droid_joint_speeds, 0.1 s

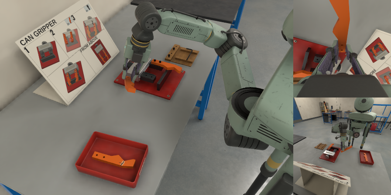R joints 61 96 -59 115 103 -98 -72, 674 8 133, 25 18 -95, 73 61 30, 21. Torso joints 591. Base. Camera 185 507 712, 44 -55 -71, -79 -62 -2

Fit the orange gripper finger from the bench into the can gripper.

[0.39, -0.17, 0.11, 0.23, -0.17, 0.04, -1.55, 0.91, 0.005, 0.000, 0.000, 0.00]
